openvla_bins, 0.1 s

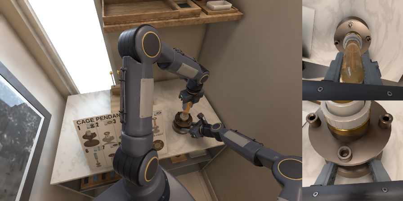R 220 163 873, -48 5 87, 73 -52 44, 50. L 195 31 760, 0 64 77, 92 -30 25, 31. Base. Head 54 50. Camera 1541, 0 -64 -77

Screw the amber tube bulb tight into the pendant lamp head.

128 128 128 128 128 128 116 128 128 128 128 145 149 67 128 128 128 128 128
